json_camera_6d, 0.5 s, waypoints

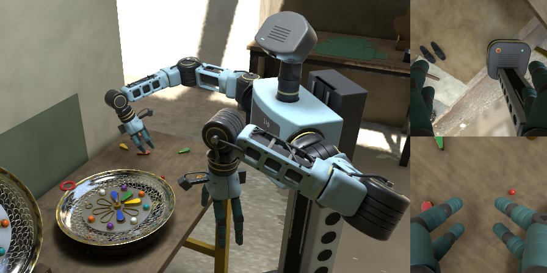R -227 30 1536, 40 73 55, 28 48 -83, 36, tips 19 -26 131, 19 26 131, -19 26 131, -19 -27 131. L 34 179 860, -1 86 50, -27 -49 83, 112, tips 19 66 131, 19 -66 131, -19 -66 131, -19 66 131. Base. Camera 919, 1 -87 -50
{"right": {"position": [-0.227, 0.030, 1.536], "rotation": [0.873, -0.488, 0.010, 0.278, 0.479, -0.832], "gripper": 0.036, "thumb": [0.019, -0.026, 0.131], "index": [0.019, 0.026, 0.131], "middle": [-0.019, 0.026, 0.131], "ring": [-0.019, -0.027, 0.131]}, "left": {"position": [0.034, 0.179, 0.860], "rotation": [-0.963, 0.129, -0.236, -0.269, -0.487, 0.831], "gripper": 0.112, "thumb": [0.019, 0.066, 0.131], "index": [0.019, -0.066, 0.131], "middle": [-0.019, -0.066, 0.131], "ring": [-0.019, 0.066, 0.131]}, "base": [0.000, 0.000, 0.000]}

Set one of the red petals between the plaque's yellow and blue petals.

{"right": {"position": [-0.234, 0.025, 1.675], "rotation": [0.878, -0.478, -0.010, 0.256, 0.487, -0.835], "gripper": 0.036, "thumb": [0.019, -0.026, 0.131], "index": [0.019, 0.026, 0.131], "middle": [-0.019, 0.026, 0.131], "ring": [-0.019, -0.026, 0.131]}, "left": {"position": [0.034, 0.178, 0.861], "rotation": [-0.963, 0.129, -0.237, -0.269, -0.486, 0.831], "gripper": 0.112, "thumb": [0.019, 0.066, 0.131], "index": [0.019, -0.066, 0.131], "middle": [-0.019, -0.066, 0.131], "ring": [-0.019, 0.066, 0.131]}, "base": [0.000, 0.000, 0.000]}
